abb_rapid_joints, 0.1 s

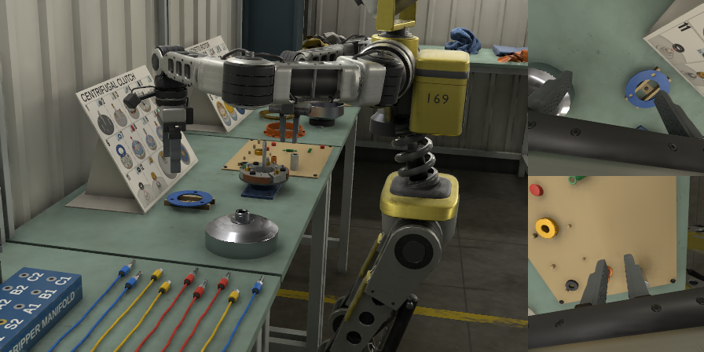R joints 71 66 -79 131 -101 89 -28, 327 -237 71, 1 0 -100, -100 -2 -1, 23. L joints 96 53 -95 97 -86 89 -106, 467 261 135, 0 0 -100, 50 -86 0, 110. Torso joints 430. Base. Camera -89 1574 560, 25 -92 -31, -96 -27 3
T_ROB_R: MoveAbsJ [70.6,66.5,-79.4,130.8,-100.9,89.2,-27.7], vmax, fine, tool0;
T_ROB_R: g_MoveTo 22.7;
T_ROB_L: MoveAbsJ [96.1,52.6,-95.3,96.7,-86.3,89.2,-105.9], vmax, fine, tool0;
T_ROB_L: g_MoveTo 109.8;
Set_torso [429.7];
Set_base [0.0,0.0,0.0];

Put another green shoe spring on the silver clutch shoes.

T_ROB_R: MoveAbsJ [67.7,77.4,-79.6,131.5,-101.4,84.8,-38.2], vmax, fine, tool0;
